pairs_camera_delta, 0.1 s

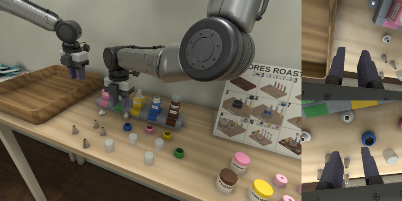R -116 10 603, -6 86 51, 93 23 -28, 32. L -306 -103 665, -6 86 51, 94 22 -26, 24. Base. Camera 422, 6 -86 -51

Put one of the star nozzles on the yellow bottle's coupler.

R: position x=-31 y=+38 z=-21 rotation rx=+0.1 ry=-0.8 rz=-0.5 | L: position x=-41 y=+7 z=-10 rotation rx=+0.0 ry=-0.3 rz=-0.2 | base forward=+0 left=+0 turn_left=+0.0
